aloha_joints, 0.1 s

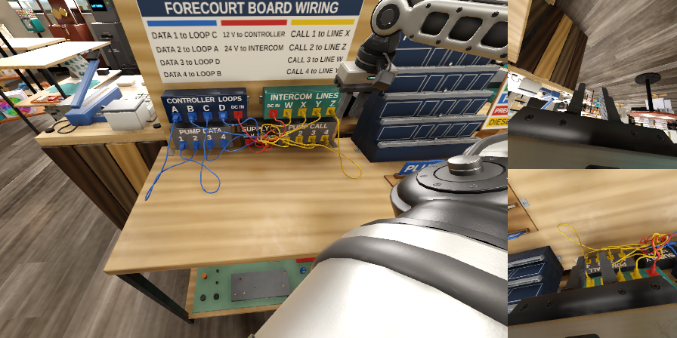R joints 51 112 -44 107 99 -87 37, 300 -538 247, 15 -11 -98, 58 82 0, 25. L joints 69 84 -55 129 68 -73 47, 445 329 242, 65 0 -76, 0 100 0, 27. Torso joints 444. Base. Head -40 43. Camera 103 -53 472, 56 -47 -68, -64 -77 0
[1.196, 1.459, -0.963, 2.256, 1.187, -1.282, 0.816, 0.24, 0.898, 1.956, -0.761, 1.871, 1.732, -1.512, 0.640, 0.23, 0.444, 0.000, 0.000, 0.000, -0.696, 0.751]

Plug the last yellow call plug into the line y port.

[1.196, 1.457, -0.963, 2.255, 1.187, -1.284, 0.817, 0.24, 0.949, 2.058, -0.810, 1.971, 1.800, -1.494, 0.649, 0.23, 0.444, 0.000, 0.000, 0.000, -0.694, 0.751]
